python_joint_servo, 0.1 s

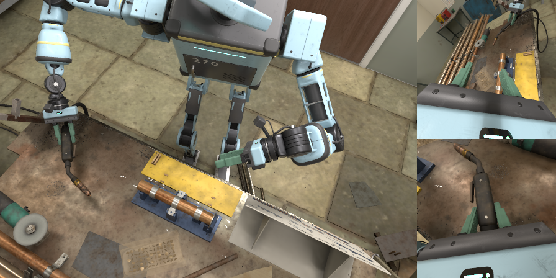R joints 90 98 -104 107 -35 9 -75, 416 -504 70, 66 29 -69, 43 -90 3, 36. L joints 71 32 -25 116 -95 72 -68, 507 75 336, 25 -87 -42, -72 13 -68, 61. Torso joints 404. Base. Camera 949 58 1148, -53 -4 -85, -19 98 8
right.servo_j([1.573, 1.708, -1.824, 1.868, -0.618, 0.162, -1.303])
right.gripper.move(0.036)
left.servo_j([1.231, 0.554, -0.437, 2.019, -1.664, 1.258, -1.188])
left.gripper.move(0.061)
torso.move(0.404)
base.move(0.000, 0.000, 0.000)

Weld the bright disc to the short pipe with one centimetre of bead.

right.servo_j([1.334, 1.722, -1.564, 1.936, -0.882, 0.124, -1.033])
right.gripper.move(0.026)
left.servo_j([1.229, 0.555, -0.436, 2.020, -1.664, 1.258, -1.188])
